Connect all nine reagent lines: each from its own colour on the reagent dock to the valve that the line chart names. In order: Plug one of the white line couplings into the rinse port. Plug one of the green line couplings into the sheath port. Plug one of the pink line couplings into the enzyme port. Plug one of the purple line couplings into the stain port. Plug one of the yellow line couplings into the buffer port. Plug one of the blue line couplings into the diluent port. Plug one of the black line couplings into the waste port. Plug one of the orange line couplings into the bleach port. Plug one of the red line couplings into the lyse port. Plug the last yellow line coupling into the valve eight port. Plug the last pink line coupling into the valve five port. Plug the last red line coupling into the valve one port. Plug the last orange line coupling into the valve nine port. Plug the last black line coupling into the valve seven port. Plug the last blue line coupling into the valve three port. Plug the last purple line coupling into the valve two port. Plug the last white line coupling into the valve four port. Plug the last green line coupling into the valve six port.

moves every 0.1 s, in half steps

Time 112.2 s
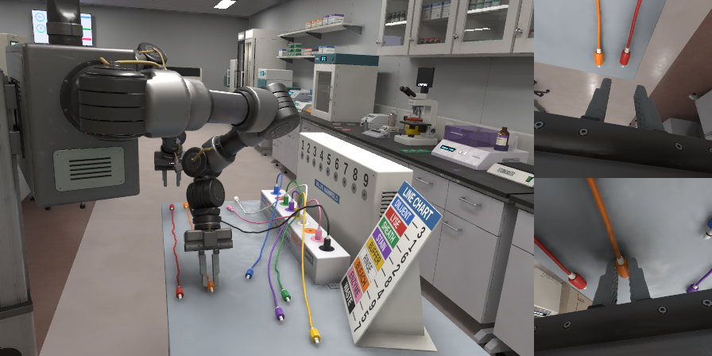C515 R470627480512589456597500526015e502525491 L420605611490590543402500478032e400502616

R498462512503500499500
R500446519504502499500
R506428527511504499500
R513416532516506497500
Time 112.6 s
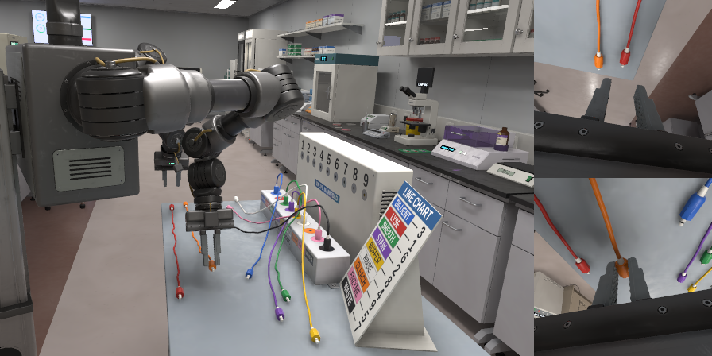C515 R471614484512591461597498524015e504515490 L420605611490590543402500478032e400502616

R519410533522510497500
R525410533527512496500
R530414537529512495500
R531422540531512495500e520420445
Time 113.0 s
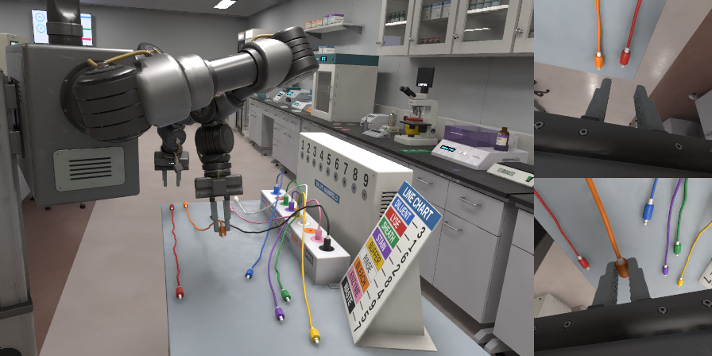C515 R476595492513597479598490515015e509496481 L420605611490590543402500478032e400502616

R533430540531514495500e521430442
R537438542533514496500e519444441
R539446542533514496500
R541450543533514494500
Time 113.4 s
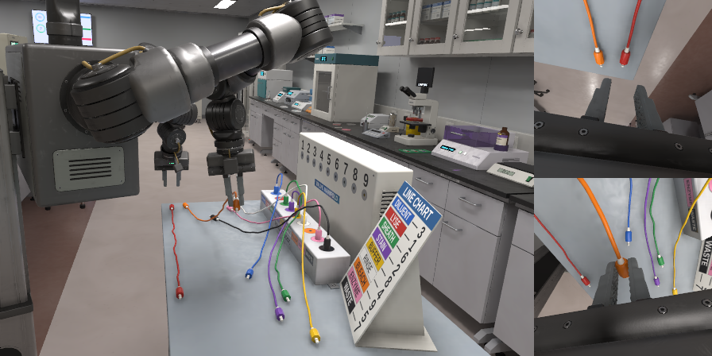C515 R484582501515599502599485501015e513483468 L420604611490590543402500478032e400502616

R541456543533514494500
R543460543533512494500
R545466542533512494500
R546470540533514494500
